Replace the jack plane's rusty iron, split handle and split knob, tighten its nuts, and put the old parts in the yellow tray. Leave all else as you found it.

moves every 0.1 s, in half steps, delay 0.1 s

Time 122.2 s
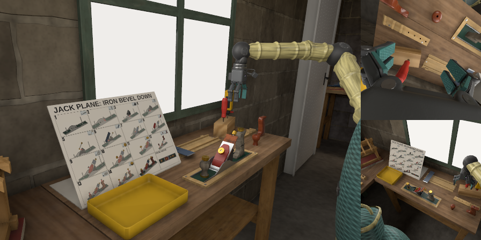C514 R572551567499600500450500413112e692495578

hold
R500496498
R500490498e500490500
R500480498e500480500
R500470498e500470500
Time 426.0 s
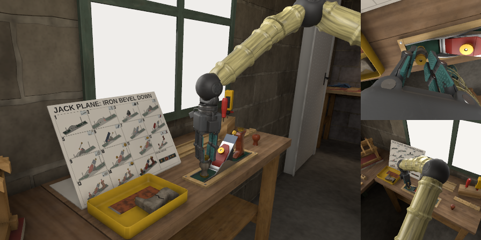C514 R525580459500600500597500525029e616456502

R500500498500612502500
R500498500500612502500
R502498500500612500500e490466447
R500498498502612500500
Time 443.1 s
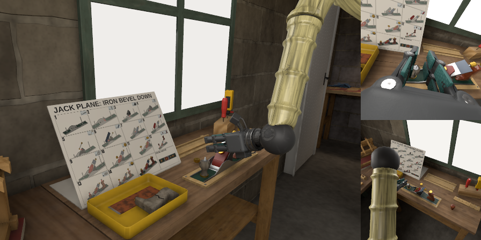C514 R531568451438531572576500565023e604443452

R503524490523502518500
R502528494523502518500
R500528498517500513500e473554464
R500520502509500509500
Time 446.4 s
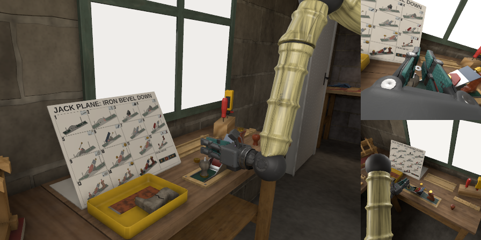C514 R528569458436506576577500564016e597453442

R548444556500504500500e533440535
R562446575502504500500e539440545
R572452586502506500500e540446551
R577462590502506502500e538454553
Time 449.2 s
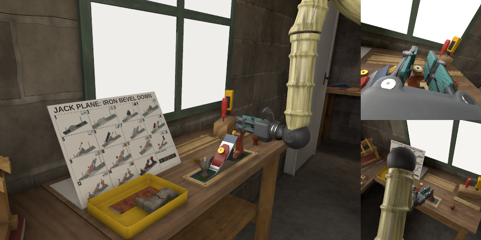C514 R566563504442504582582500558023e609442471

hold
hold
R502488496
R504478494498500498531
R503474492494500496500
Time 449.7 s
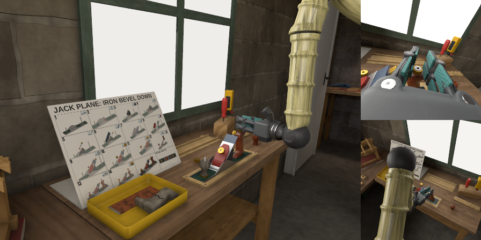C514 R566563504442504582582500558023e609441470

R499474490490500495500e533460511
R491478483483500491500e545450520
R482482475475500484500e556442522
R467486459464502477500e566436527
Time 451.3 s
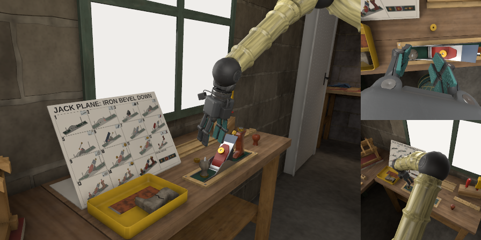C514 R529567462488598517586501551054e623443500

R491526487481502488500
R495522492485502491500
R496518496489500493500
R498510498
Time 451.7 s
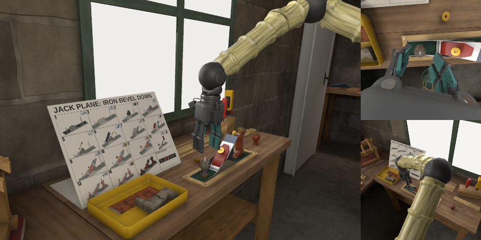C514 R526572458498600503586500550054e619454505

hold
R500500498
R500500498
hold
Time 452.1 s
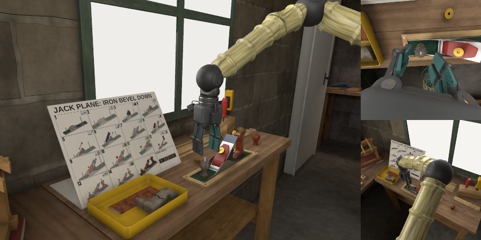C514 R525573458500600500586500551054e619456506

hold
R500510500500500500494
R500522500
R500538500
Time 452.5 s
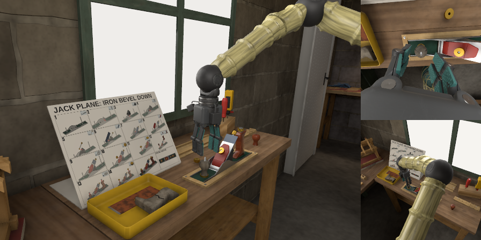C514 R525575458500600500586500551048e618458506

R500548502
R500550500500502500500e488530503
R500542500e490526503
R500530500
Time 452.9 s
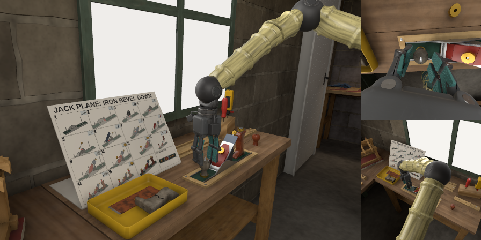C514 R525584458500600500587500550048e615462506

R500518500
R500506498
hold
R500500500500500502476
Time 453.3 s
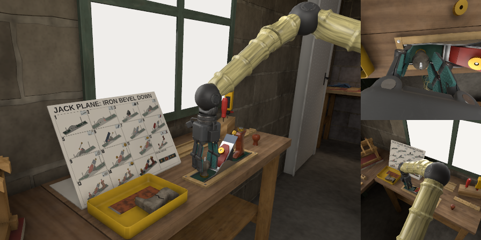C514 R525588458500600500587500550048e614464505

R500500500
hold
hold
hold
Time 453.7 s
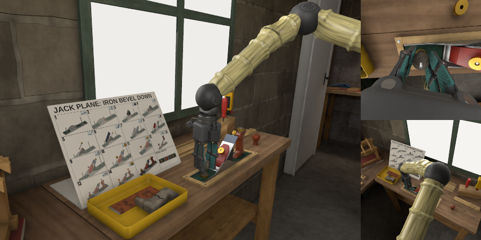C514 R525588458499600500587501550033e614464505

hold
R500488500
R500472500
R502450498
R502434498
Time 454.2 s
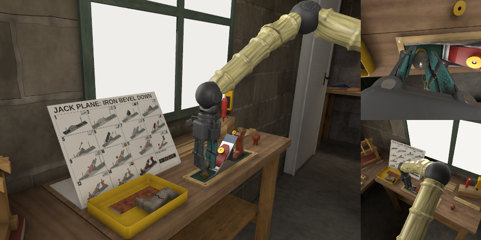C514 R525584459499600500587501550033e616461506

R500436498
R500448500e513484507
R500458500e511488507
R498462498
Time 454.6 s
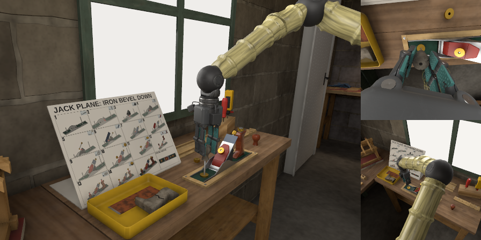C514 R525573458499600500587501550033e619456507

R489458485
R477456466
R454462442
R436474421
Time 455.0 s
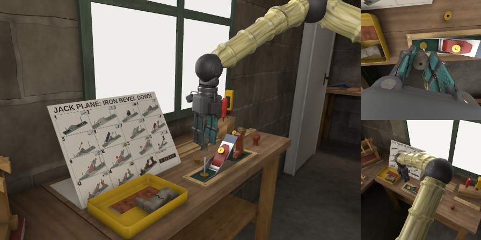C514 R523564455499600500587501550033e619453504

R423488406e436524417
R420496399500500500500e435536413
R420504399e435540407
R420508399e438546401
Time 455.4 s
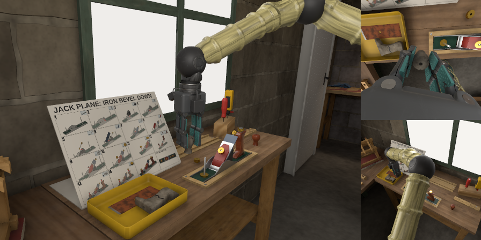C514 R507560436500600500587500550033e607457487

R420516399e442554395
R420522399e444564389
R421528404e448574390
R427534408e453584386
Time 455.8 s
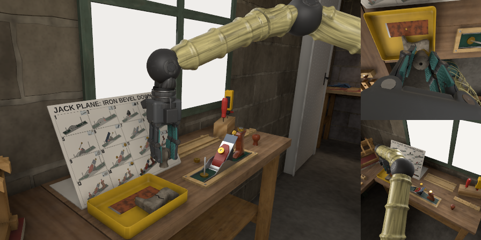C514 R490563414501600500587500550033e594469464

R438538423e464582395
R451538440e477576414
R467530463
R481526480502500502500
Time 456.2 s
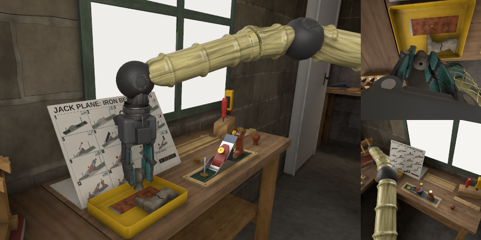C514 R477570397501600500587500550033e586488441

R491522491
R494522494
R496512496
hold
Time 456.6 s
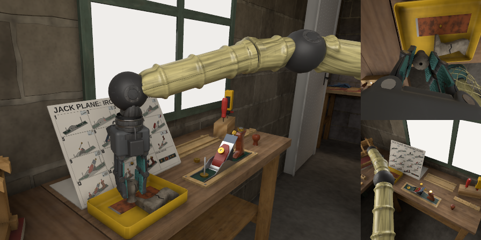C514 R474576394500600500587500550033e585495434

hold
hold
hold
hold
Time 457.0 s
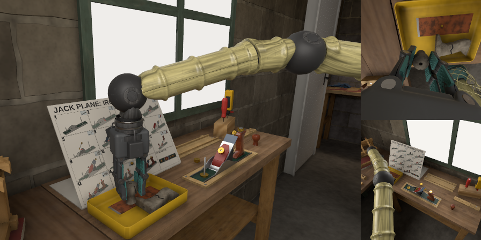C514 R474576394500600500587500550033e585495434

R502508498
R506518496
R506536496
R506546496
R504546496
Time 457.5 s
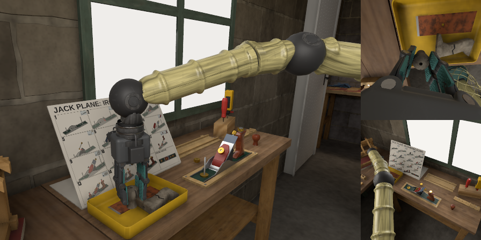C514 R475580393500600500587500550033e585496435

R500534498
R500522500
R502516500
R500510500
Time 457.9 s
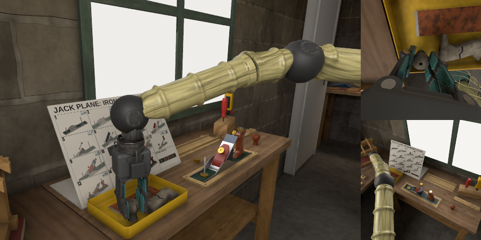C514 R475589393500600500587500550033e584501434

R500510500
hold
hold
hold
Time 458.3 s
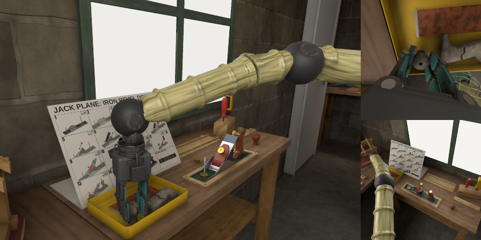C514 R475590393499600500587500550033e584502434

R500502500
R500500500500500500514
hold
hold
hold
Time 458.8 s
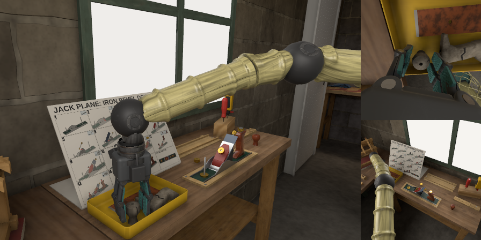C514 R475590393499600500587500550047e584502434

hold
hold
R500488500
R500472500
R500450500
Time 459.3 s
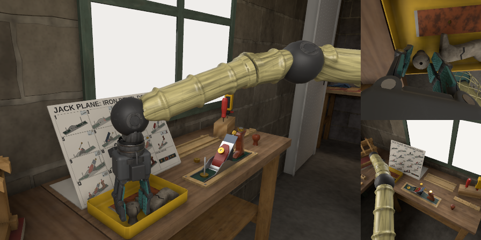C514 R475588393499600500587500550047e584501434

R502436500500500500508
R502442500
R504456502
R507462509e503474518
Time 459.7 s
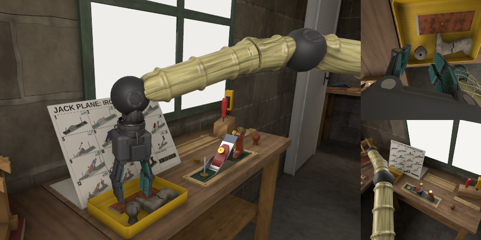C514 R475577393499600500587501550055e585493435

R515458519e507462539
R533452541
R551448564
R566454583
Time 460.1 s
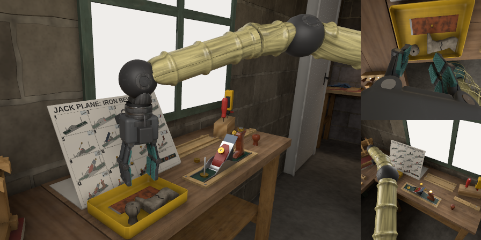C514 R480567399499600500587501550055e587483444

R575460594
R580468601e553428618
R582474603
R582480605
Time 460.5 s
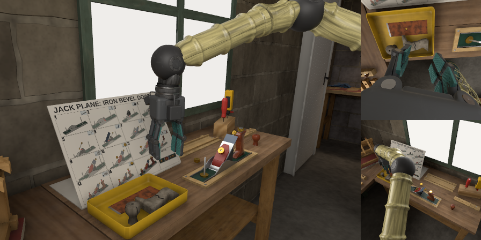C514 R496560420498600500587501550055e597464468

R580484603
R582488601e564464599
R582490603e569472598
R582492605e573474592
